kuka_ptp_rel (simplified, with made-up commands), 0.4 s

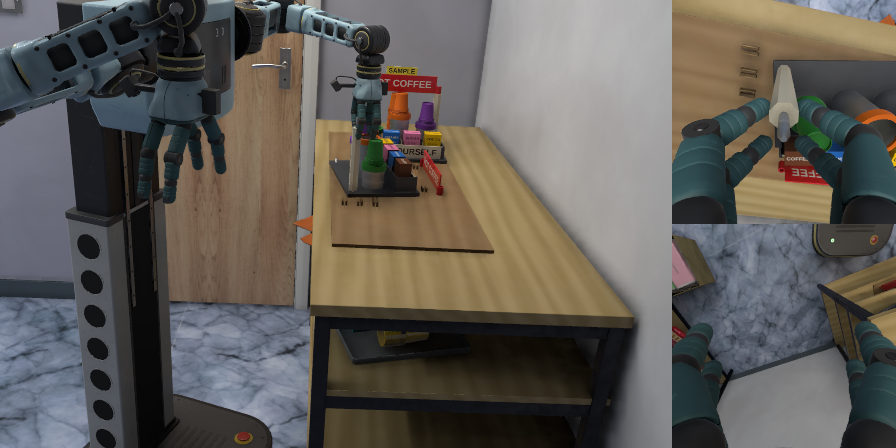R joints -49 80 75 124 99 -115 -63, 319 -411 309, 0 0 -100, 0 100 0, 112, tips 19 -66 131, 19 66 131, -19 66 131, -19 -66 131. L joints 81 106 -86 128 -91 85 143, 315 416 176, 0 0 -100, -51 86 0, 20, tips 18 18 132, 19 -19 132, -19 -18 131, -19 18 131. Torso joints 778. Base. Camera 800 -1176 619, -30 87 -39, 94 35 6

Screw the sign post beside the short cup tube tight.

L: GRIP(1.9)
L: SET_thumb({thumb_x 0.0, thumb_y -14.2, thumb_z -6.9})
L: SET_index({index_x 0.0, index_y 22.3, index_z -10.8})
L: SET_middle({middle_x 0.0, middle_y 21.5, middle_z -9.4})
L: SET_ring({ring_x 0.0, ring_y -22.5, ring_z -10.4})
